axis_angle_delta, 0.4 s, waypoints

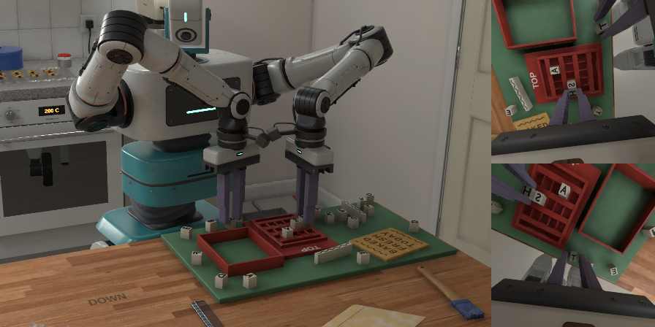R 293 -24 42, 0 0 -100, 13 -99 0, 29. L 403 101 54, -1 0 -100, -98 17 1, 20. Base. Camera 1555 -922 677, -76 57 -31, 59 81 2

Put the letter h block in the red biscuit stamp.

right position: 0.0 0.0 -0.5; rotation: 0.78 -0.52 -0.34 0.1; gripper: 1.3
left position: 0.0 0.0 -0.7; rotation: 0.39 -0.92 -0.03 0.5; gripper: 2.3
base: 0.0 0.0 0.0
